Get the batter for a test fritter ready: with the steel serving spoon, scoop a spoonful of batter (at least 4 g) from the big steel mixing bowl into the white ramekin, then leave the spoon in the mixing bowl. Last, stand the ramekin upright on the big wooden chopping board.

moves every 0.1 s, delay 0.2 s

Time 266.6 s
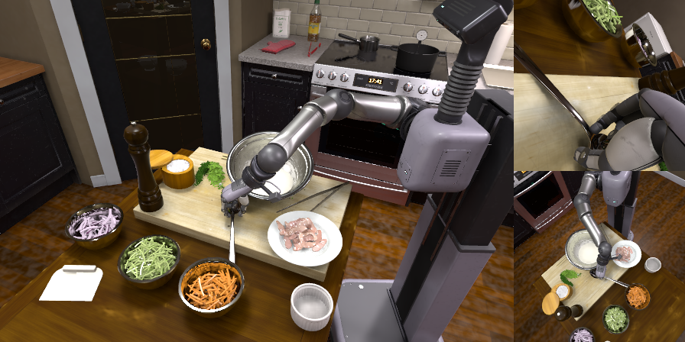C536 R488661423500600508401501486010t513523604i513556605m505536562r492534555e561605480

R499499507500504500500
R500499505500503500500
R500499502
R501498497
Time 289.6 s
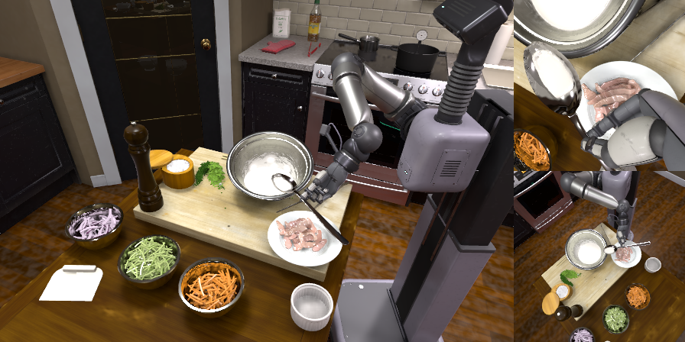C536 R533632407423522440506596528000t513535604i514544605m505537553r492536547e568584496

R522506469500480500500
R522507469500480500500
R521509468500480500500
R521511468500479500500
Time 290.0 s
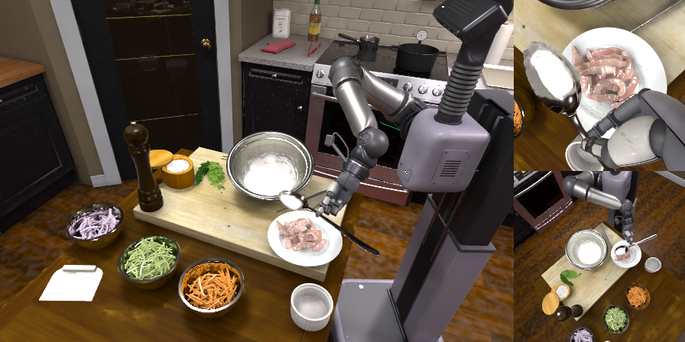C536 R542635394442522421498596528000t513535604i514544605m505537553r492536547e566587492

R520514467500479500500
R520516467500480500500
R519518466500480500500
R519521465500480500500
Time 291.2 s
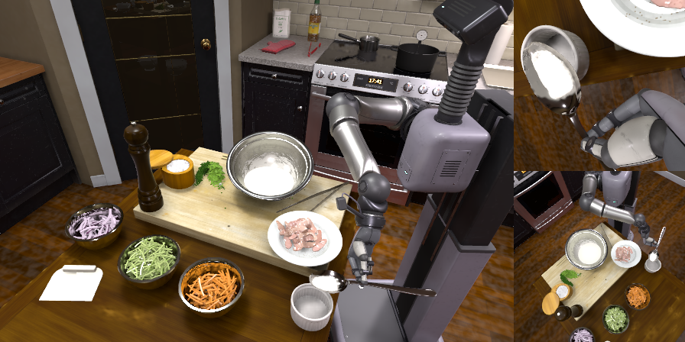C536 R561652363500522403482596522000t513535604i514544605m505537553r492536547e563606472

hold
hold
hold
hold
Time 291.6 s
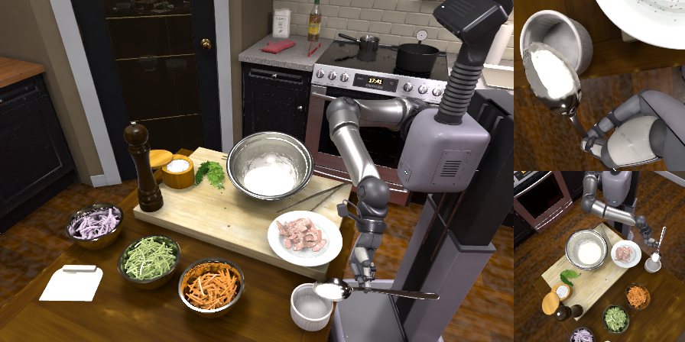C536 R562653361503522403482596521000t513535604i514544605m505537553r492536547e564607471

hold
hold
hold
hold
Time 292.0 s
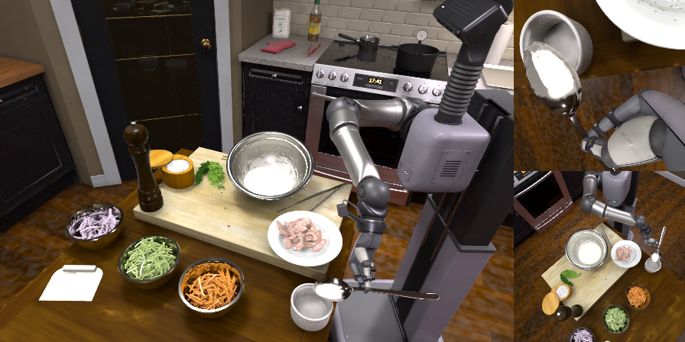C536 R562653361503522403482596521000t513535604i514544605m505537553r492536547e564607471

R500497500500501497500
R499494499500502493500
R497490497500504487500
R496487495500504483500
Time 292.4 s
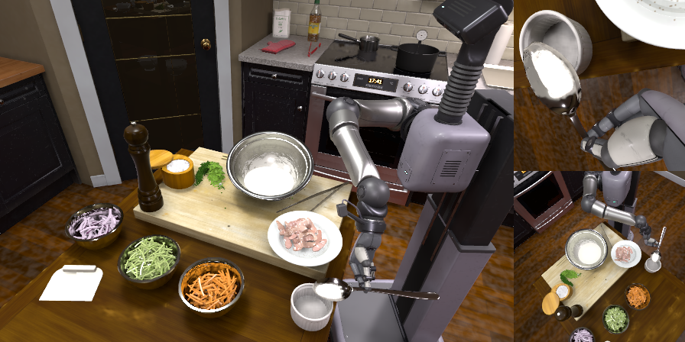C536 R562653361502522403483596522000t513535604i514544605m505537553r492536547e564607471

R495486494500505480500
R496485494500505479500
R495485495500506479500
R494485495499506479500
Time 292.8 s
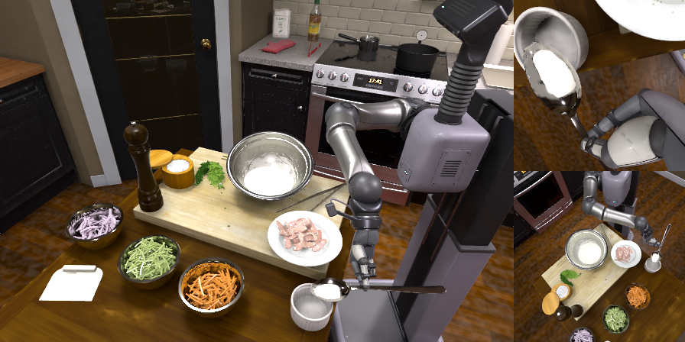C536 R560648359502522403508597522000t513535604i514544605m505537553r492536547e563612470

R492486496498506479500
R491487497497506479500
R490487498497506480500
R489488498496506480500
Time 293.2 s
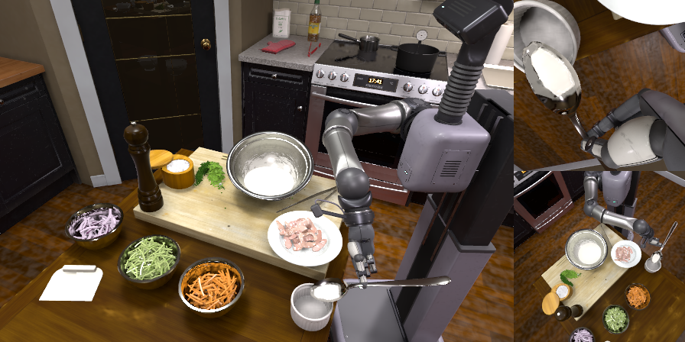C536 R558644358500521402530593520000t513535604i514544605m505537553r492536547e563615469

R488488498496506480500
R488488499495506480500
R487488499495507480500
R487489499495507480500
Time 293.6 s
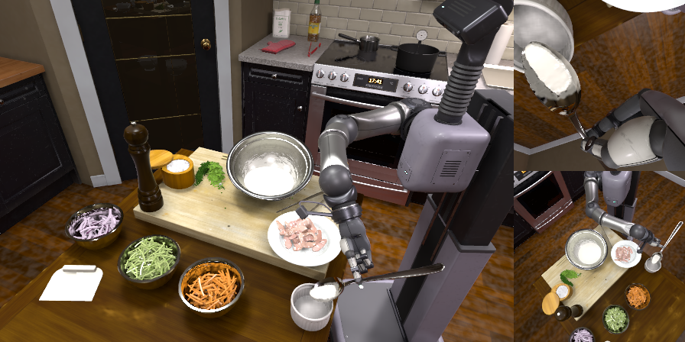C536 R553640357498517402553584514000t513535604i514544605m505537553r492536547e564619467

R487489499495507480500
R489489499496506481500
R491491499497505485500
R494494500497503490500
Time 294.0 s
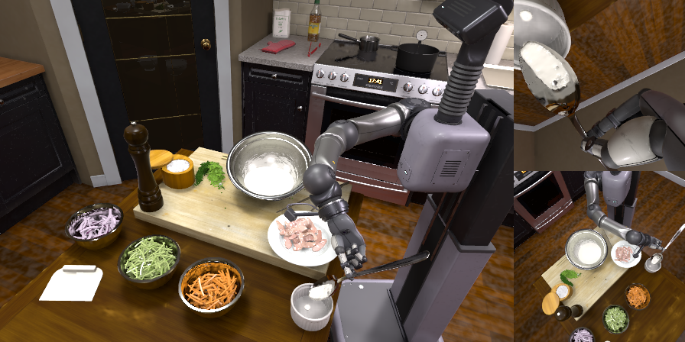C536 R548636357493513401575567503000t513535604i514544605m505537553r492536547e565623465

R497496500498502495500
hold
hold
hold
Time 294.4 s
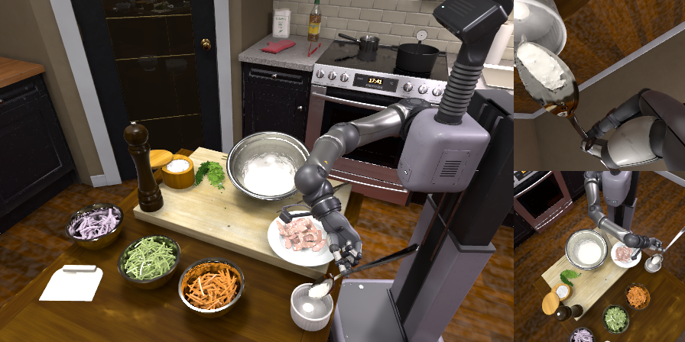C536 R546634357492511401580559500000t512535604i514544605m505537553r492536547e565624464

hold
hold
hold
hold
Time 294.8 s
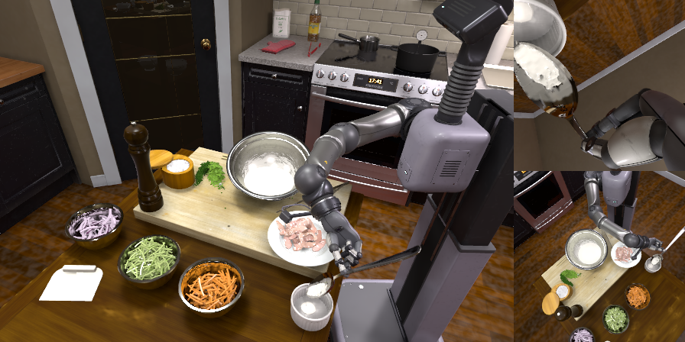C536 R546634357491511401580559500000t512535604i514543605m505537553r492536547e565624465

hold
hold
hold
hold
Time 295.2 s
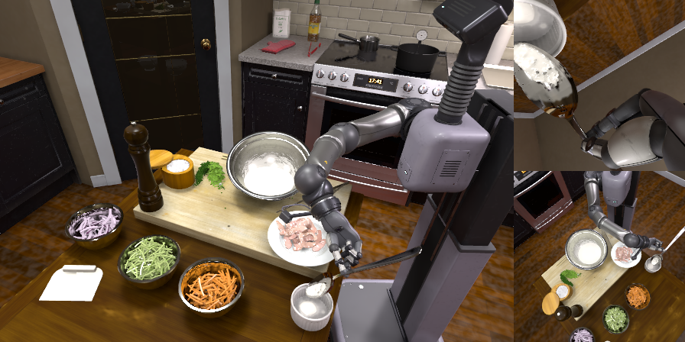C536 R546634357491511401580559500000t512535604i514543605m505537553r492536547e565624465

hold
hold
hold
hold
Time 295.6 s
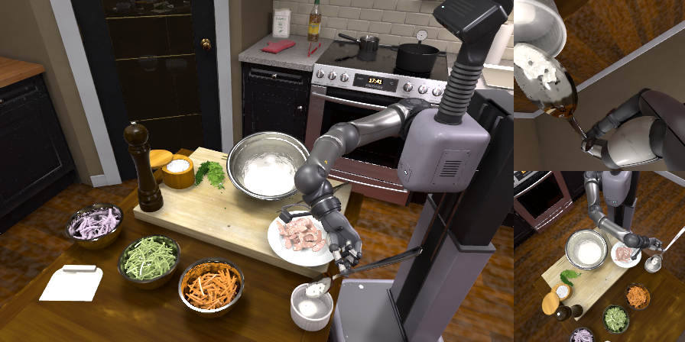C536 R546634357491511401580559500000t512535604i514543605m505537553r492536547e565624465

hold
hold
hold
hold
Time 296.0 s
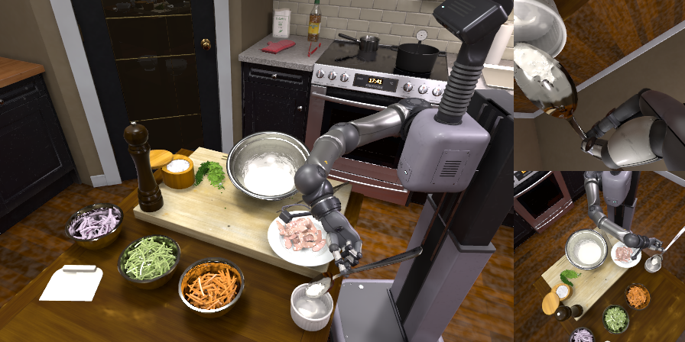C536 R546634357491511401580559500000t512535604i514543605m505537553r492536547e565624465

hold
hold
hold
hold
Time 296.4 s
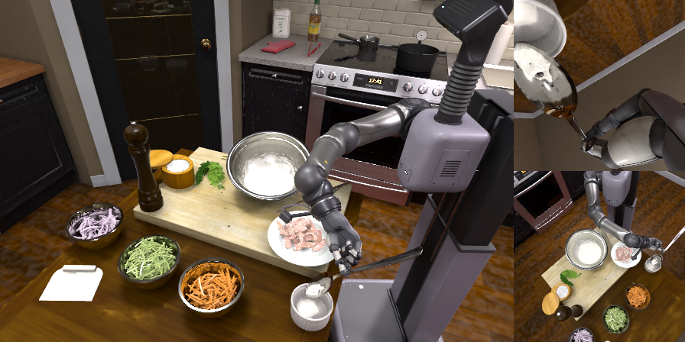C536 R546634357491511401580559500000t512535604i514543605m505537553r492536547e565624465

hold
hold
Rt504523489
hold
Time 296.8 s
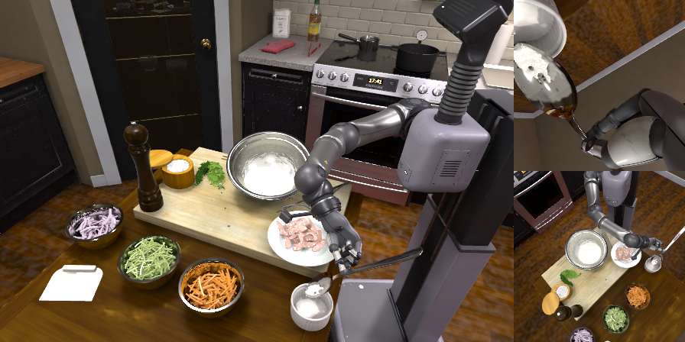C536 R546634357491511401580559500000t512535604i514543605m505537553r492536547e565624465

hold
hold
hold
hold
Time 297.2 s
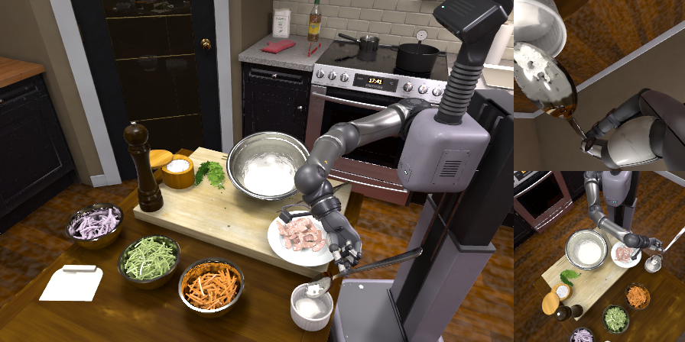C536 R546634357491511401580559500000t512535604i514543605m505537553r492536547e565624465

hold
Rt504524488i505474484
hold
hold
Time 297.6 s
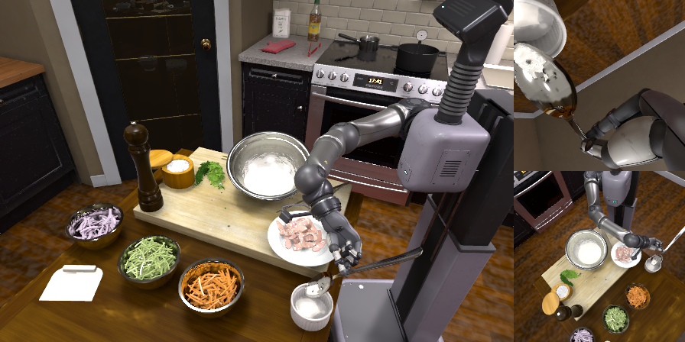C536 R546634357491511401580559500000t512534604i514543605m505537553r492536547e565624465

hold
hold
hold
hold
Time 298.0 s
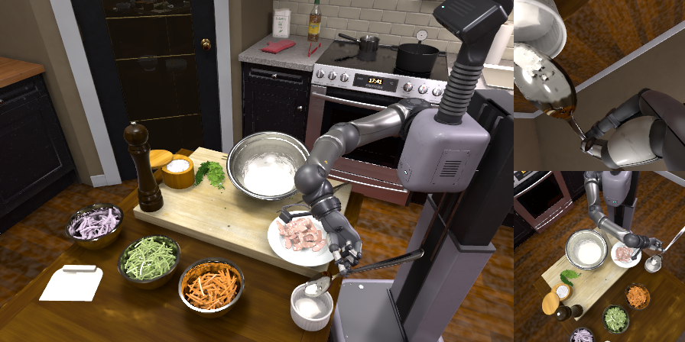C536 R546634357491511401580559500000t512535604i515543605m505537553r492536547e565624465

hold
hold
hold
hold
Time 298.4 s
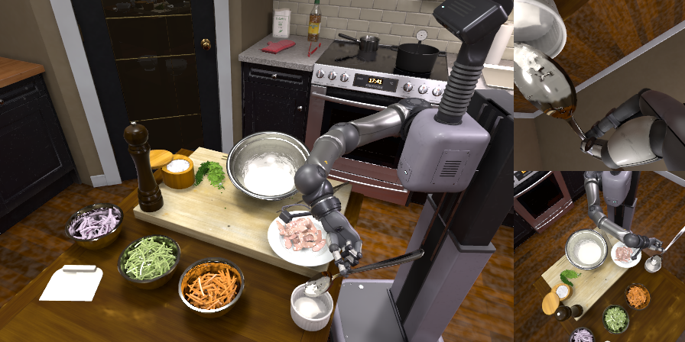C536 R546634357491511401580559500000t512535604i515543605m505537553r492536547e565624465

hold
hold
hold
hold
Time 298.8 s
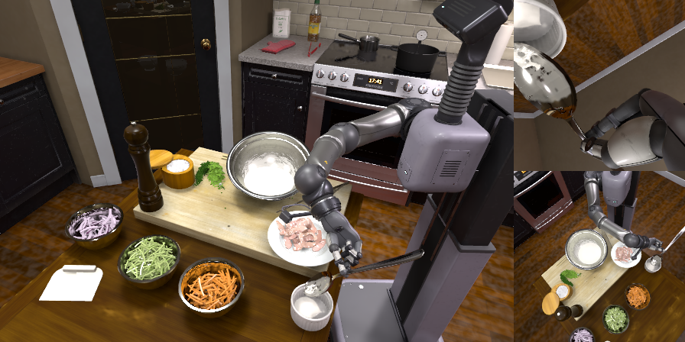C536 R546634357491511401580559500000t512535604i515543605m505537553r492536547e565624465

hold
hold
R503501500501499503500
R507503501502497508500t505524488
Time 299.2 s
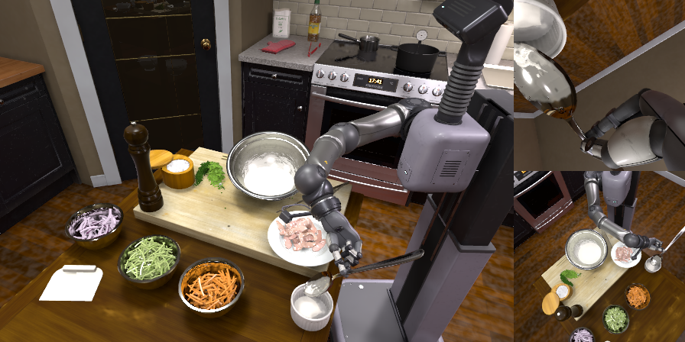C536 R546634357491511401580559500000t512535604i515543605m505537553r492536547e565624465

R513507501504495516500
R518509502505492523500
R522512503506491528500
R523513504507490530500
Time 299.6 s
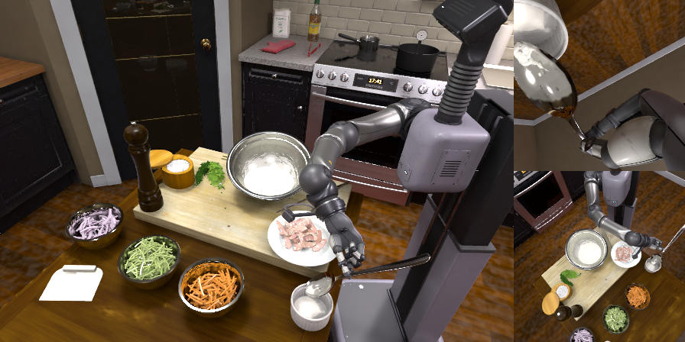C536 R550636357495513401570571506000t513534604i515543605m505537553r492536547e564622466

R521513505507490531500
R517512506506491532500
R512510508505492532500
R508508510504495531500e500470511
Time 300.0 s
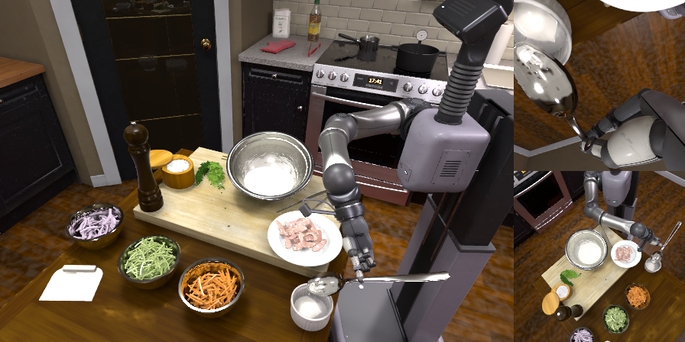C536 R556640358499519402543589517000t513534604i515543605m505537553r492536547e563618468

R501501517503500527500
R495494526503506521500
R487483537502515514500
R481475546502522508500
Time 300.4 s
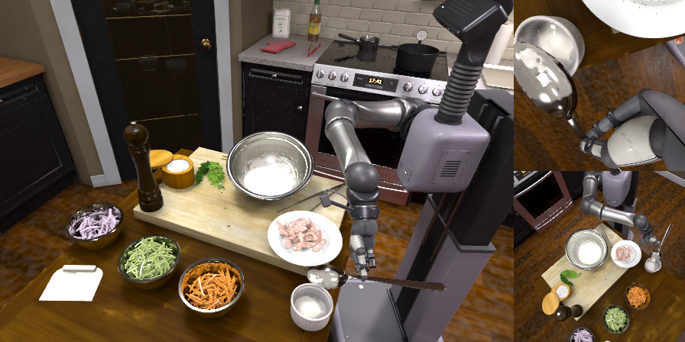C536 R558643362496523403509597522000t513534604i515543605m505537553r492536547e563609472

R476470550501527503500
R474470552501530501500t505525487i505475485
R473475551500531499500
R472480549500531499500
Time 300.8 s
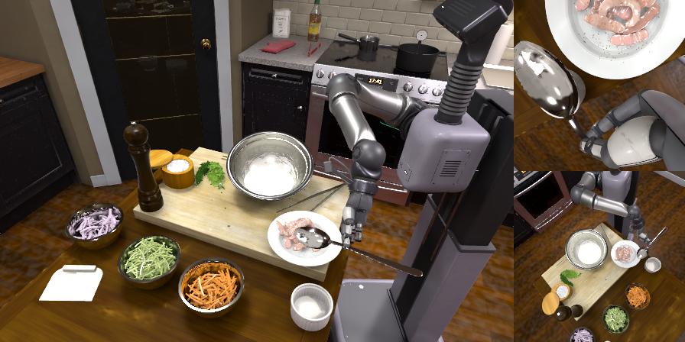C536 R550635377470523408506597522000t513534604i515543605m505537553r492536547e564594483

R470486547500531498500
R469490545500532498500
R469494544500532498500
R469496543500531497500
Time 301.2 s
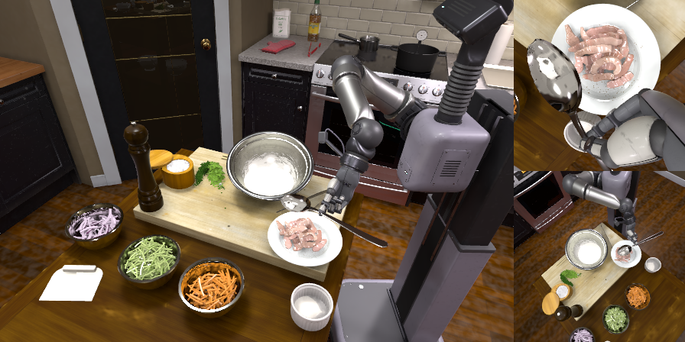C536 R539628395439524425515597519000t514535604i514543605m505537553r492536547e567585493

R469497543500530497500
R468497543499529496500t502524488
R469499543497528495500
R470499543495526494500
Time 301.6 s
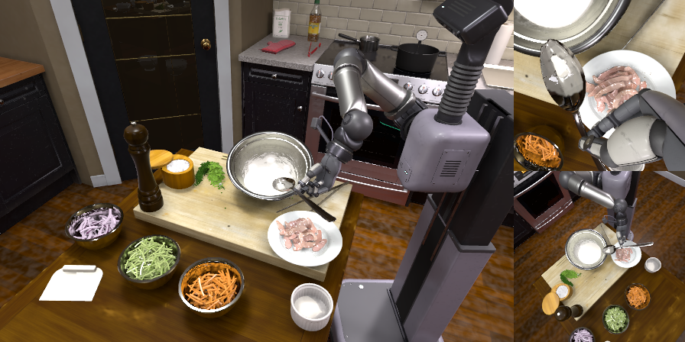C536 R526627413415527455525596510000t515535604i514543605m505537553r492536547e570581499

R470501544494524494500
R471502544493523493500
R473503541493521493500
R477502536493518494500t501524488
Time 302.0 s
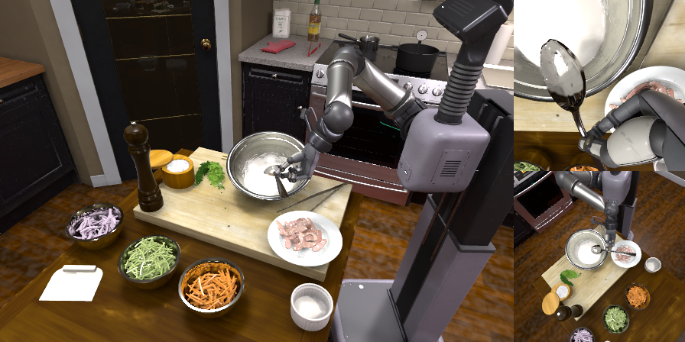C536 R514628429407532480534594495000t515535604i514543605m505537553r492536547e570582505

R483502527495513496500
R489501518496509497500
R494500509
R498499503
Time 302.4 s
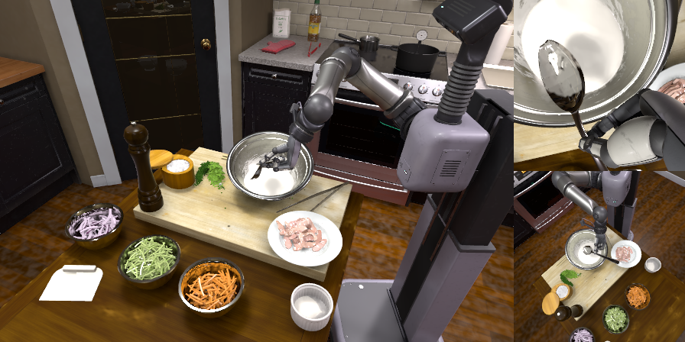C536 R508629439407537493537591483000t515535604i514543605m505537553r492536547e569583509

hold
hold
hold
Rt500524487
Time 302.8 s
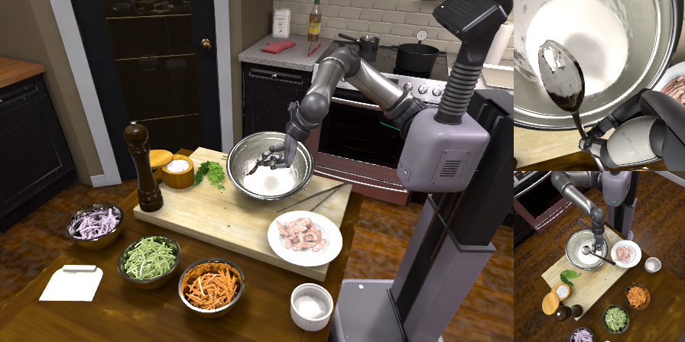C536 R507629441407537495538591481000t515535604i514543605m505537553r492536547e569584511

R501499498
hold
hold
R502499499
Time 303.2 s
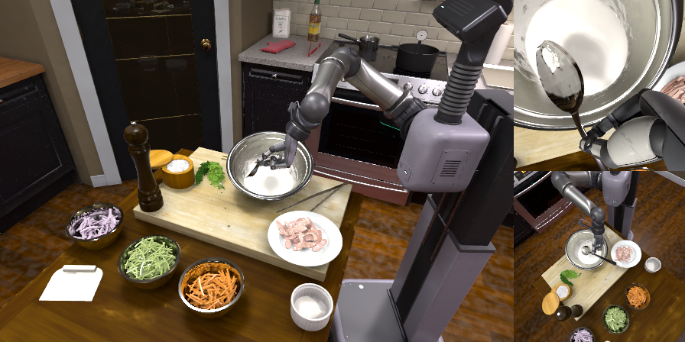C536 R507629440407537495538591481000t514535604i514543605m505537553r492536547e569584511

hold
hold
hold
R500505500502499499500
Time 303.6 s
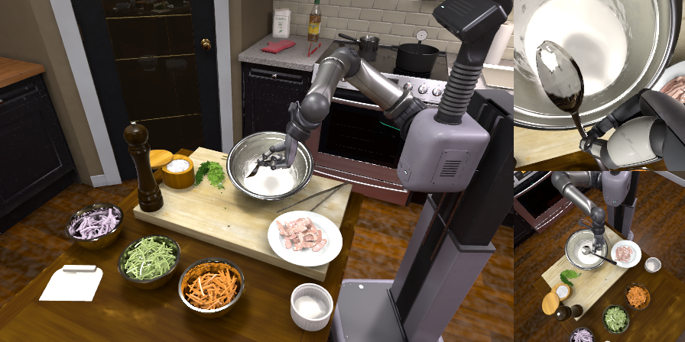C536 R507629440407537495538591481000t514535604i514543605m505537553r492536547e569584510

R499511500504497498500
R498521501507495496500
R497527501509494495500
R498529501509494495500
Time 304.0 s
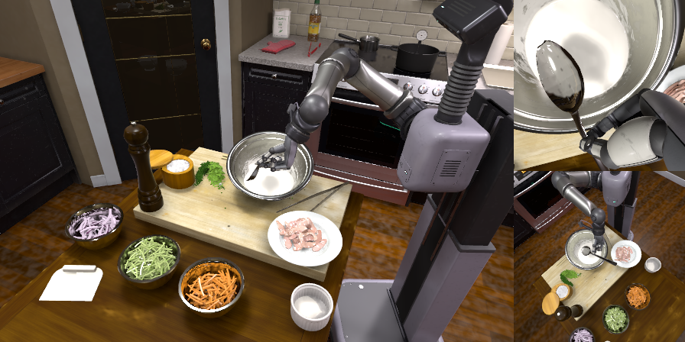C536 R506632440408539494540591485000t514535604i514543605m505537553r492536547e568585510

R498527500508494495500
R499524500506495497500
R500520500504497498500
R501516500
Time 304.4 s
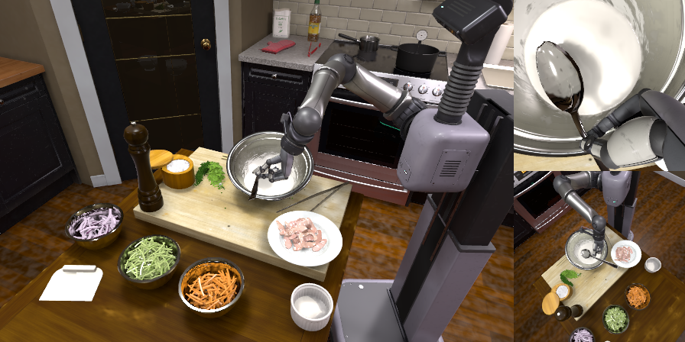C536 R505641441411545492545589496000t514535604i514543605m505537553r492536547e566588508

R501512500
R501508500t500524488i506474484
R501506500
hold
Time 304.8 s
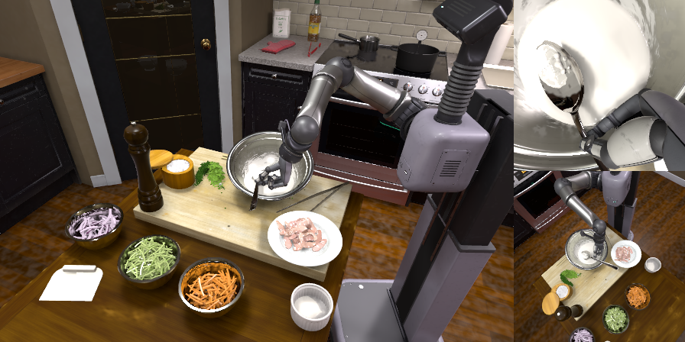C536 R505647441412546491546589499000t514535604i514543605m505537553r492536547e565590507

hold
hold
hold
hold
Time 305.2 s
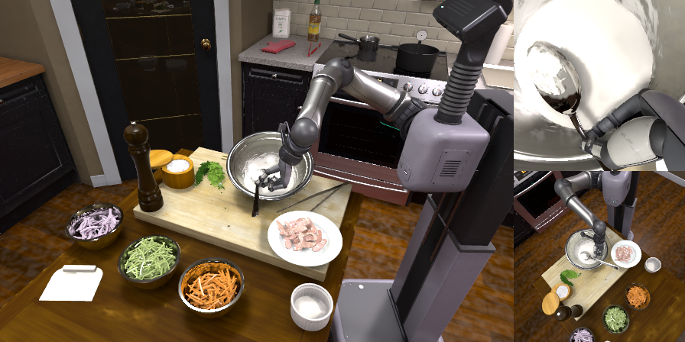C536 R505648441412546491546589499000t513534604i514543605m505537553r492536547e564591507

hold
hold
hold
hold
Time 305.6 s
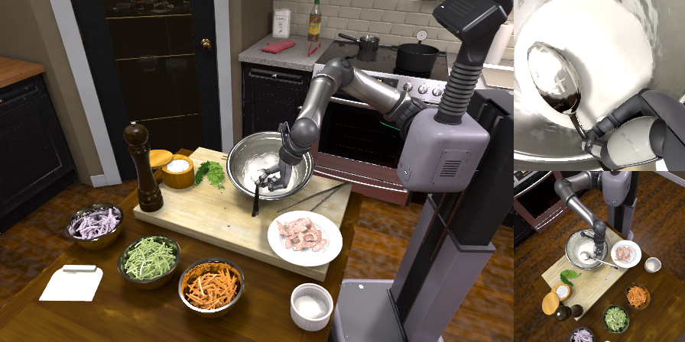C536 R505648441412546491546589499000t513534604i514543605m505537553r492536547e564591507

hold
R501499499499498500500
R502499498497497499500
R503499498495496499500
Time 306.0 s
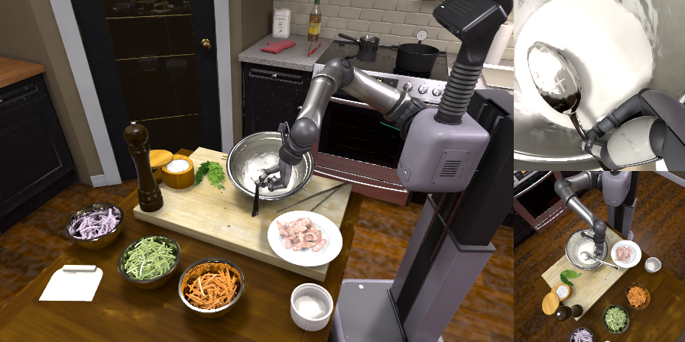C536 R505648441412546491546589499000t513534604i514543605m505537553r492536547e564591507

R504499498495496499500
R504499500496498501500
R504500501498499502500
R504500503501501503500
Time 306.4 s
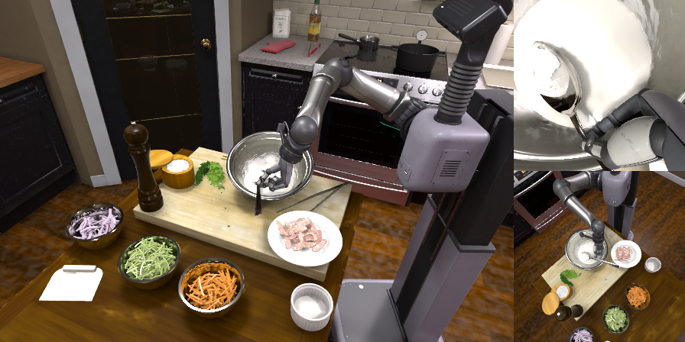C536 R506648440413546485547588497000t513534604i514543605m505537553r492536547e564592509

R503500504502502504500
R503499504503503504500
R504499504503503504500
R503493504
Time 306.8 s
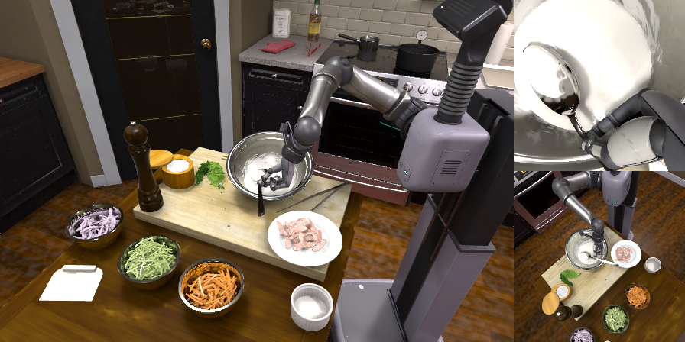C536 R507649442411543486544590496000t513534604i514543605m505537553r492536547e565591511

R503486503502502502500
R502475502
R501468500501501501500
R501465499
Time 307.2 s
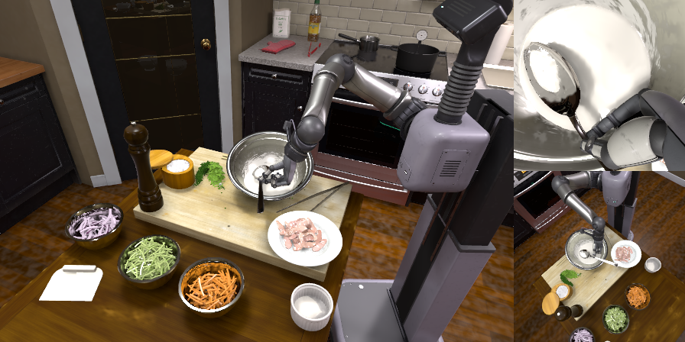C536 R508645443409540490541591497000t513534604i514543605m505537553r492536547e566588511

R501467498502500502500
R501475497505501506500
R501485496509501509500
R501493495512502512500
